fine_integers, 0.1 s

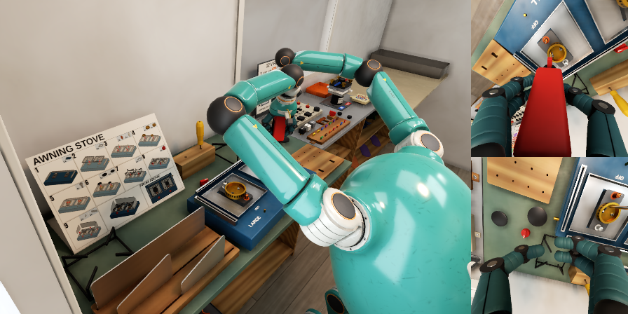R 597 -146 213, 1 0 -100, -48 87 0, 13, tips 0 -16 130, 12 15 130, -12 14 131. L 483 -26 236, 25 -18 -95, 56 83 -1, 35, tips 0 24 144, 12 -28 146, -12 -28 146. Base. Camera -137 725 752, 62 -56 -55, -64 -76 5
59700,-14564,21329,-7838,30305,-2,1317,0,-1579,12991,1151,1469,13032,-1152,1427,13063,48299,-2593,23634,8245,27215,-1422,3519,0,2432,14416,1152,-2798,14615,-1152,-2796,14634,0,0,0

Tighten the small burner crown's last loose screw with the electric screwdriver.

59691,-14566,21333,-7839,30289,-20,1323,0,-1495,12993,1152,1480,13025,-1151,1453,13077,48298,-2592,23233,8245,27230,-1421,1999,0,-1015,12776,1151,264,13483,-1152,196,13515,-4,-2,1
